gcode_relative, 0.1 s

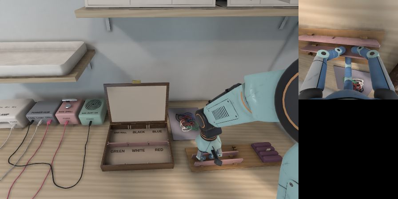R 360 -99 818, -1 -21 -98, 55 81 -18, 19, tips 0 -17 147, 15 9 147, -15 9 147. Base. Head -8 39. Camera 68 198 1407, 76 -11 -64, -14 -99 0

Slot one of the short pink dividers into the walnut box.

G91 G1 X0.0 Y0.0 Z0.0 A0.0 B0.0 C0.0 S9.9
M100 (thumb) 0.0 1.9 0.0
M100 (index) -1.4 -1.2 0.0
M100 (middle) 1.8 -1.2 0.0
